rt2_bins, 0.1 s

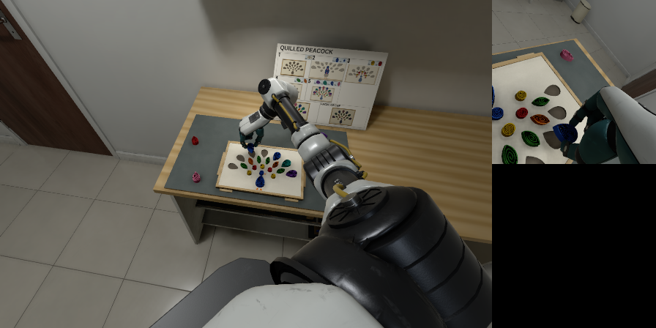R 475 -440 64, 0 0 -100, 47 88 0, 11, tips 15 28 125, 15 65 126, 7 44 68, -10 41 61, -21 40 55. Base. Head -40 52. Camera 56 -55 700, 45 -40 -80, -65 -76 1

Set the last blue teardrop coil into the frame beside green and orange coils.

0 127 127 124 128 128 130 255 128 128 128 128 128 128 128 128 128 128 128 128 128 128 128 128 128 128 128 128
